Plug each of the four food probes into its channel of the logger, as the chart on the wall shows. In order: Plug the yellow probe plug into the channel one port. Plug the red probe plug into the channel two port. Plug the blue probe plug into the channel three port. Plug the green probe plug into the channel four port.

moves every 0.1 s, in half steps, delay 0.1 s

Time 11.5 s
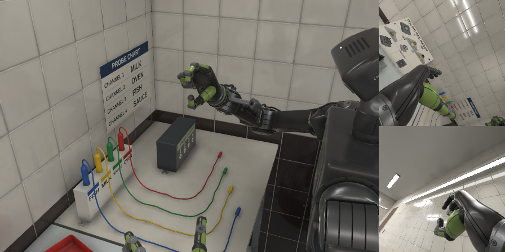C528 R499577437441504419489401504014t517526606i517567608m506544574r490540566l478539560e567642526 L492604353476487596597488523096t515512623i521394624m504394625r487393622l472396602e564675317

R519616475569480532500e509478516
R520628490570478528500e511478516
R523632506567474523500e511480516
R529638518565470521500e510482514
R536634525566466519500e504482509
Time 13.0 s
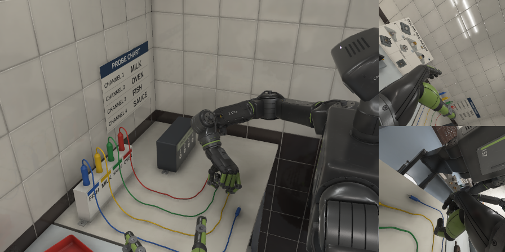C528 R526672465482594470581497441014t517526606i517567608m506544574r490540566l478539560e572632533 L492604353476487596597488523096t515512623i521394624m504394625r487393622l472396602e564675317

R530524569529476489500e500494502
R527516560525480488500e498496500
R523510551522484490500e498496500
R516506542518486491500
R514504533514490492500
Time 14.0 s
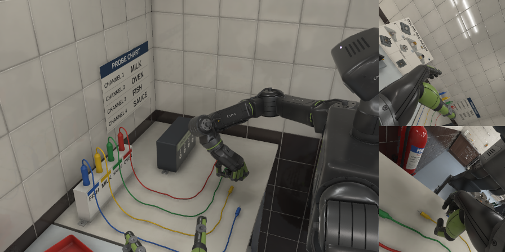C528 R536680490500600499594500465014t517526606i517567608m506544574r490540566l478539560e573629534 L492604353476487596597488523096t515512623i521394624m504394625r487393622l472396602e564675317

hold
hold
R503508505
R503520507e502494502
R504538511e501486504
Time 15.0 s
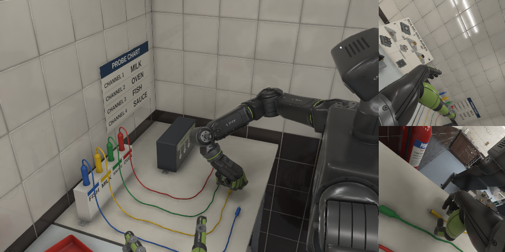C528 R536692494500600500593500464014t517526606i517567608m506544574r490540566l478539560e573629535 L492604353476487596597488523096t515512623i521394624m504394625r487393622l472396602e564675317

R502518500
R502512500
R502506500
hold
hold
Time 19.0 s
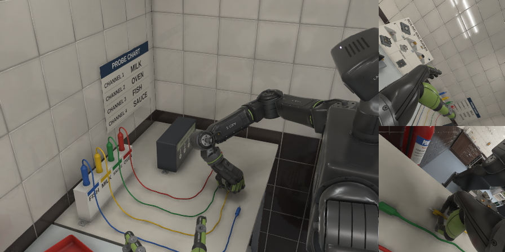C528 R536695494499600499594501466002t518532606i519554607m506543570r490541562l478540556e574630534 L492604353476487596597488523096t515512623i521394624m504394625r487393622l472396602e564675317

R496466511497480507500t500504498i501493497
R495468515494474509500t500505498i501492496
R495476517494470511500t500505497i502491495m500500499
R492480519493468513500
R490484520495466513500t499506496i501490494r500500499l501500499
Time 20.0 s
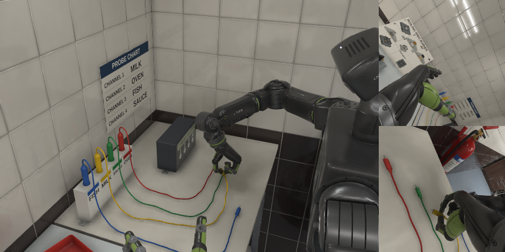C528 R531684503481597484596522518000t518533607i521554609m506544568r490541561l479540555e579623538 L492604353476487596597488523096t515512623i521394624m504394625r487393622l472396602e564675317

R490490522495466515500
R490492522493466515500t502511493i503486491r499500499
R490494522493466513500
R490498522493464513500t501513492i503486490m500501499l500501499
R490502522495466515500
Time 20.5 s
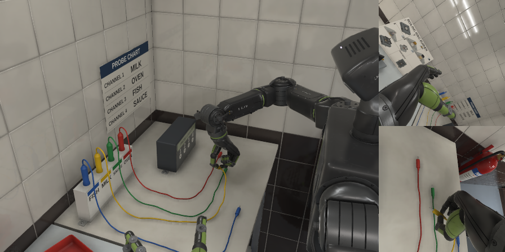C528 R527682508476593471581535546000t519533607i519553609m507544567r490541560l479540554e584621541 L492604353476487596597488523096t515512623i521394624m504394625r487393622l472396602e564675317

R488504522495466515500t501514491i504485489r500501499
R488504522493466513500
R487504524493466513500t501515490i504484488m500500499r500500499
R489504524493466515500
R490504522493466515500t501516489i504483487m500500499r500500499l500500499
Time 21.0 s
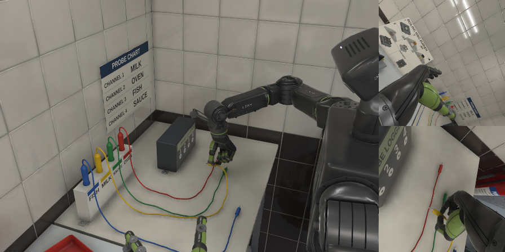C528 R523683514476587458557548567001t519533607i519553609m507545566r490542559l478541553e590621543 L492604353476487596597488523096t515512623i521394624m504394625r487393622l472396602e564675317

R490506522495466513500
R488504518496470511500t501517488i504482486m500500499r500501499
R491502515496476509500
R494500511497482507500t501518488i504481485m500500499r500500499l501500499
R497500507499490506500
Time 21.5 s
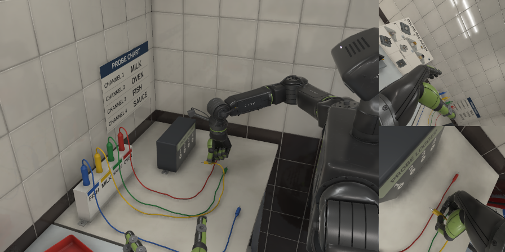C528 R520684519480583448532556576001t519533607i519553609m507544565r490543558l478541553e595621544 L492604354476487596597488523096t515512623i521394624m504394625r487393622l472396602e564675317

R499500504499496504500t501519487i504480484m500500499r500500499
hold
Rt501520486i505479483m500500499r500501499l500501499
hold
hold
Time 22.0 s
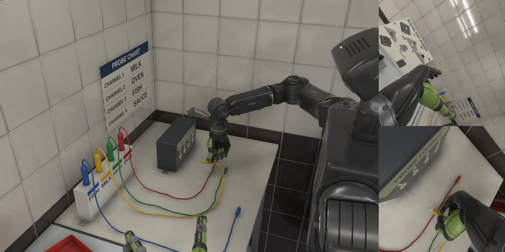C528 R520684519480582446528557577001t519533607i519553609m507544564r490543557l478541551e596621544 L492604354476487596597488523096t515512623i521394624m504394625r487393622l472396602e564675317

hold
R500498498
R501498496
hold
hold
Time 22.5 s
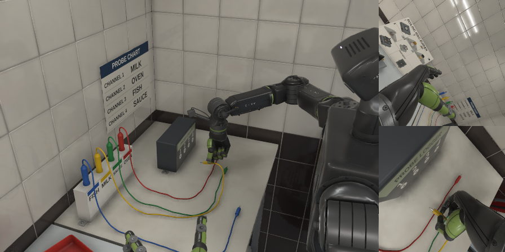C528 R520684519480582446528557577000t519534608i519553609m507544563r490543556l478542551e596621544 L492604354476487596597488523096t515512623i521394624m504394625r487393622l472396602e564675317

hold
R493498505
R484498509
R468498516e473496495
R455498524500502500500
R450498527
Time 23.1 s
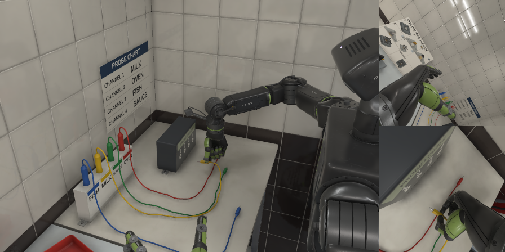C528 R516684521480582446528557577000t519534608i519553609m507544563r490543556l478542551e593621543 L492604354476487596597488523096t515512623i521394624m504394625r487393622l472396602e564675317

R452498525500502500500
R466498520500502500500
R479498512500502500500
R491498504
hold
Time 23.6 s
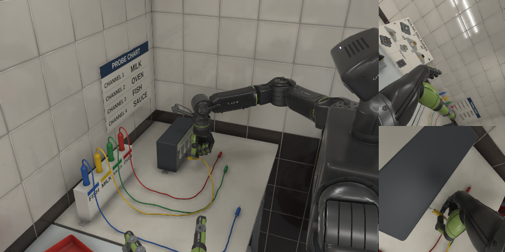C528 R505684527479582446530558576000t519534608i519553609m507544563r490543556l478542551e583622541 L492604354475487596597488523096t515512623i521394624m504394625r487393622l472396602e564675317

R502498500
hold
R500498502
R491496504
R484496507
R482496507
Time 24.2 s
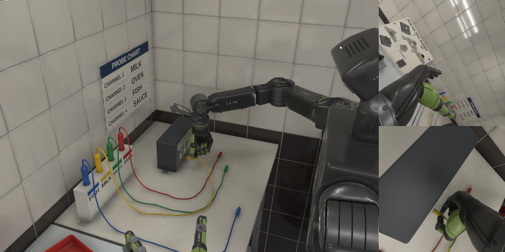C528 R504684528479582446530558576000t519534608i519553609m507544563r490543556l478542551e582622540 L492604354476487596597488523096t515512623i521394624m504394625r487393622l472396602e564675317

R487498506
R493498503
hold
R500498502
hold
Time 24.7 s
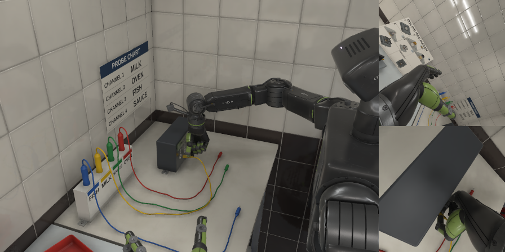C528 R501684529479582446530558576000t519534608i519553609m507544563r490543556l478542551e579622539 L492604353476487596597488523096t515512623i521394624m504394625r487393622l472396602e564675317

hold
R498502502504502509500
R496506501508504520500
R496508499510504524500
R496506501508502524500
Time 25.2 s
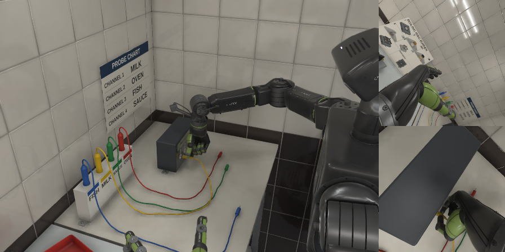C528 R500685529473582449527557578000t518534608i519553609m507544563r490543556l478542551e582622540 L492604353476487596597488523096t515512623i521394624m504394625r487393622l472396602e564675317

R489504502505502515500t500520485m500501499r500500499
R487500502
R483496503
R479496502
R479496502
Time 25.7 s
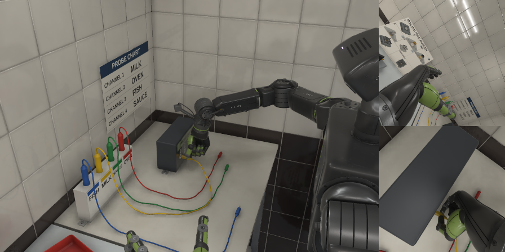C528 R498686530464581453522556580001t516534607i519554609m507545563r490543556l478542551e585623541 L493604353476487596597488523096t515512623i521394624m504394625r487393622l472396602e564675317

R479494502
R479496502
R479498504t506520485
hold
hold
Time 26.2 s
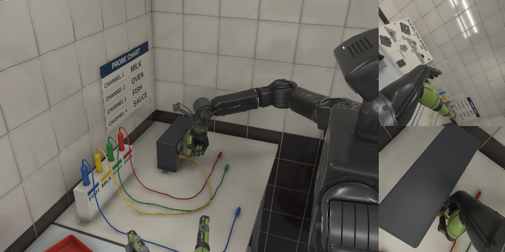C528 R498686530464581453523556579000t513534607i519554609m507545562r490543556l478542551e584624540 L493604353476487596597489523096t515512623i521394624m504394625r487393622l472396602e564675317

hold
R494498501t506516490i504483488
R502498498t502506497i501494497
R505500497t500499500i500501500
R505502495t500497500i500503500
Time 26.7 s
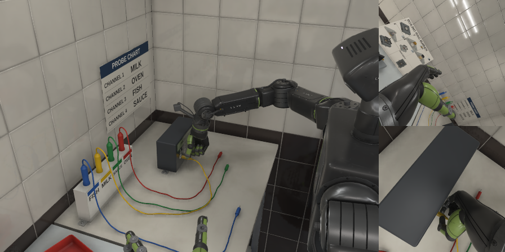C528 R498686530463580453522556580001t513534607i519554609m507545562r490543556l478542551e585623541 L492604353475487596597488523096t515512623i521394624m504394625r487393622l472396602e564675317

R514502490t499494501i499505500
R527502487t502494500i499508499m500499505r500498504l500498504
R522500492t504496499m500498507r500499504l500499503
Rt504503499i500503499m500498507r500498507l501498506
Rm500500506l500499503
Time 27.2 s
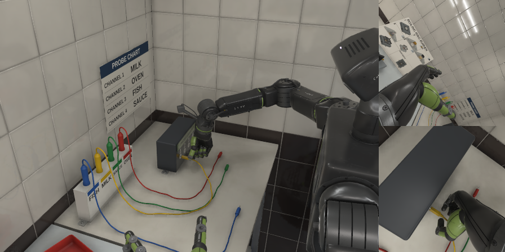C528 R501686528463580453522556580011t515527607i518562608m507544567r490541559l478540553e588623542 L492604353475487596597488523096t515512623i521394624m504394625r487393622l472396602e563675317

Rt501505500i501495500m500500505r500499506l501499505
Rt501505499
R502498498i500495500
Ri500495500l500500501
Rt500497500i500495500
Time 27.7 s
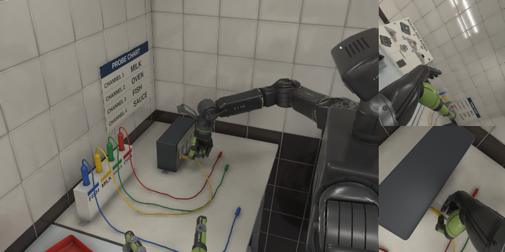C528 R501686528463580453522556580001t518534606i518558608m507543574r490540566l479539559e588623542 L492604353476487596597488523096t515512623i521394624m504394625r487393622l472396602e564675317

Ri501495500
Rt500501499i501498499
Rt501510496i502493495m500500498r500500498l500500498
Rt500504500i500498500m499500501r499500500l501500500
Rt500503499i500495498m499500500
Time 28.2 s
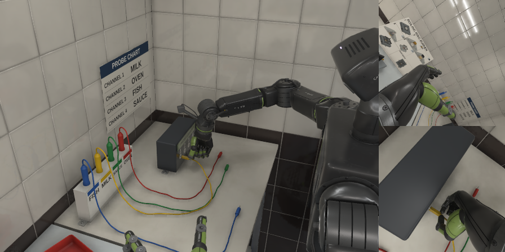C528 R502686528464580453522556580000t518535606i520553608m507543573r490540565l479539559e588623542 L492604354476487596597488523096t515512623i521394624m504394625r487393622l472396602e564675317

Rt501512494i502487492m500500498r500500498l500500499
Rt502515491i503485489l500500497
R498498502t501510494i502490493m500500497l501500497
R491494504t501509495i502491494m500500497r500500497l501501497
R485492505t501510494i502490493m500500497
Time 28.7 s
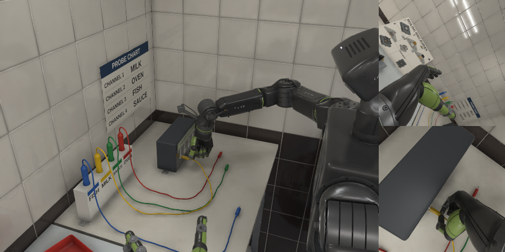C528 R502686528464581453522556580000t518535606i519552608m506543571r490540563l479539556e588623542 L492604353476487596597488523096t515512623i521394624m504394625r487393622l472396602e564675317

R478492506500500502500t501512493i502488491m500500497r500500497l500500498
R474494507t502514492i503486490m500500497r500500497l500500498
R474494507t502516490i503484488m500500497l500500498
R474492507t503517489i504484487m500500497r500501497l500501498
Rt503519488i504482486m500501498
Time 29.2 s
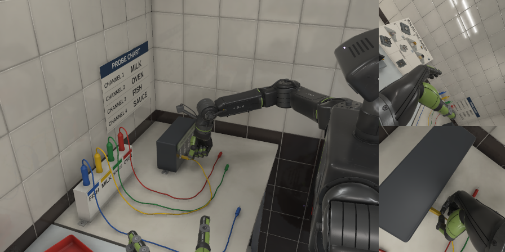C528 R501686529465581453523556579000t517536606i519552608m506544566r490540559l479540553e587624541 L493604353476486596597489523096t515512623i521394624m504394625r487393622l472396602e564675317

Rt503520488i504481486m500501498l500501499
Ri505481485r500501499l500501499
Rt503521487i505480484
hold
Rt503521486i505479483r499501499
R474492507
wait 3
R475490505
R475488503
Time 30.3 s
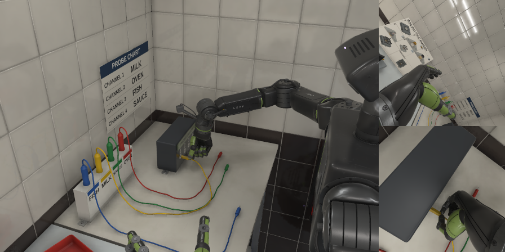C528 R501686528465581453523556579000t517536606i519552609m506545563r490542556l478542551e586624541 L493604353476487596597489523096t515512623i521394624m504394625r487393622l472396602e563675317

R473486503
R473484503
hold
Rt504522485i506478481m500501499r500501499
hold
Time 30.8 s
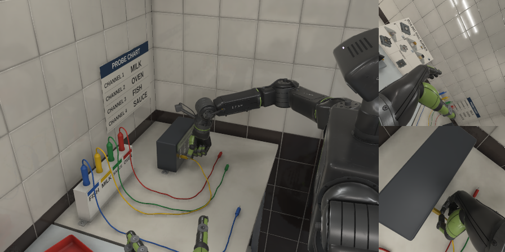C528 R500685528465581453523556579000t517537606i519553609m506544563r490542556l478542551e586623541 L493604353475487596597488523096t515512623i521394624m504394625r487393622l472396602e563675317

hold
R494494501
R504498499
R507498497
R505498497
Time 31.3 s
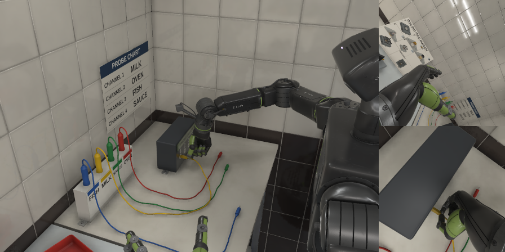C528 R500685528463580453522557579000t517538606i519553609m506545562r490543556l478542551e587623542 L492604353475487596597488523096t515512623i521394624m504394625r487393622l472396602e564675317

R502498498t502515490i504484487m500499503r500499502l500500501
Rt501504497i501498495r500499503l501498505
R502498500t500495501i499509498m500497508r500498508
R502496500t500493500i499511498m500499509r500499505l501498506
R504492501t499492501i499510500
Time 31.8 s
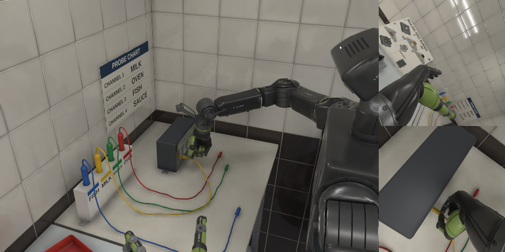C528 R500685528463580453522557579000t518537606i519555607m507544566r490541560l479540555e587623542 L492604353475487596597488523096t515512623i521394624m504394625r487393622l472396602e564675317

R508490502t499494500i499506501r500500502
R513482505t499494500i499505501m500500502r500500502l500500502
R517476507500502500500t500496500r500500502
R522472510501508496500t500498500r500500502
R524472513502514492500
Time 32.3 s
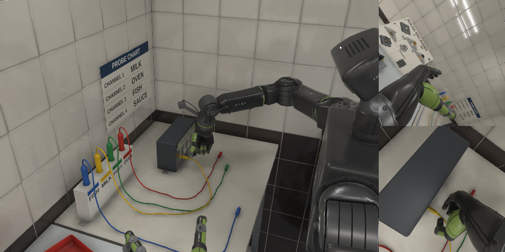C528 R502683529463580453522557579012t517527606i517566608m507543574r490541564l479539559e590622543 L492604354476487596597488523096t515512623i521394624m504394625r487393622l472396602e564675317

R524476513502522490500r500499501
R524482513502528488500
R522486512501532484500e490488498
R522488512501534482500e484486497
R520488512503536484500
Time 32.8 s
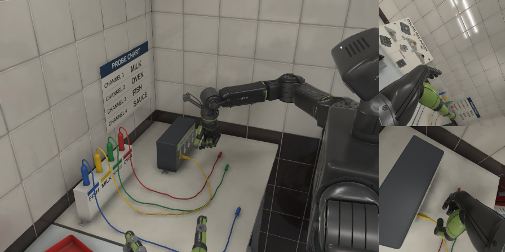C528 R509677533462585462545552573014t517526606i517568608m507543574r490540566l479539560e591619543 L492604353476487596597488523096t515512623i521394624m504394625r487393622l472396602e564675317

R522488512503536484500
R522488512501536482500
R522490512501536482500
R520496512503534484500
R520502512503534484500
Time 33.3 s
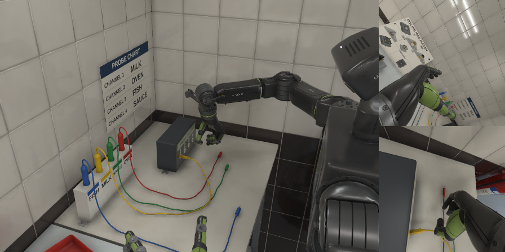C528 R515675537466591476574542553014t517526606i517568608m507543574r490540566l479539560e587617542 L492604354476487596597488523096t515512623i521394624m504394625r487393622l472396602e564675317

R520508512503536482500
R520512512501536482500
R518516512501534484500
R518516512503534484500e483500493
R519516510503536484500e479486494 Le498500498
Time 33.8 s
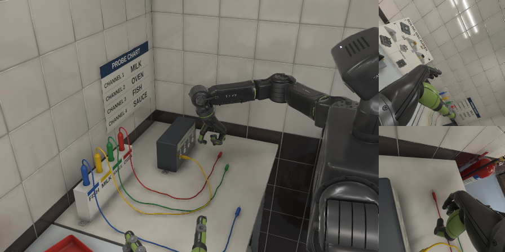C528 R519677541474596487591529528014t517526606i517568608m507543574r490540566l479539560e582619540 L492604354476487596597488523096t515512623i521394624m504394625r487393622l472396602e564675317

R518514512503536484500e475482493
R520516512503536482500e477496492
R518514512501534484500e480502490
R518516512501534484500e478502490
R518516514503534484500e478504490
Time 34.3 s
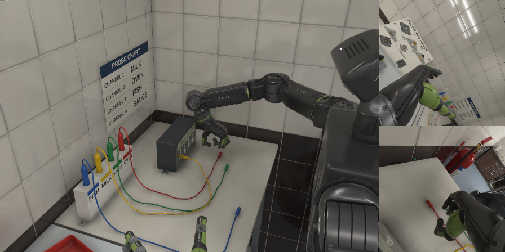C528 R525682545487599496599512493014t517526606i517568608m507543574r490540566l479539560e577617538 L492604353475487596597488523096t515512623i521394624m504394625r487393622l472396602e564675317

R518514512503532484500e481512490
R515510509502526488500e485504491
R511508506502518492500e487502493
R507504503501512496500e491498496
hold
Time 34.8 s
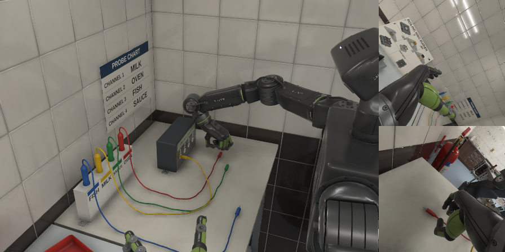C528 R529686548499600500595501468014t517526606i517568608m507543574r490540566l479539560e572618536 L492604354476487596597488523096t515512623i521394624m504394625r487393622l472396602e564675317

hold
R502498500500500500500
hold
hold
R504510501
R506522501500502500500
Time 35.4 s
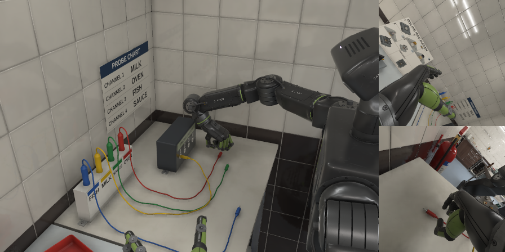C528 R529687548500600500594500465014t517526606i517568608m507543574r490540566l479539560e572617536 L492604354476487596597488523096t515512623i521394624m504394625r487393622l472396602e564675317

R507534503
R507538503500502500500
R506534501
R502524498
R502514498
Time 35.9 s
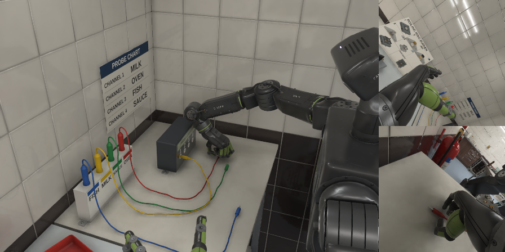C528 R530696549500600500593500464014t517526606i517568608m507543574r490540566l479539560e570622535 L492604354475487596597488523096t515512623i521394624m504394625r487393622l472396602e564675317

R502510498t500505500i501495500
hold
hold
Ri500496501
Ri500496501
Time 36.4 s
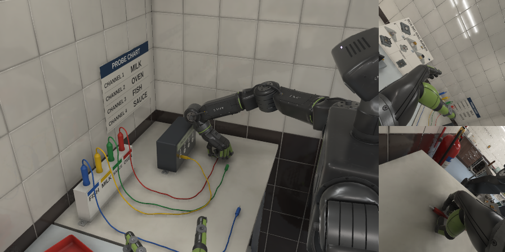C528 R530697548500600500593500464007t517531606i518563607m507543574r490540566l479539560e570623534 L492604353476487596597488523096t515512623i521394624m504394625r487393622l472396602e564675317

Rt500501501i500496501
Rt500503501i500496501
Rt500504500i500496500
Ri500496500
Rt500500499i500499499
Rt501502499i501497499m500500498r500500498l500500498
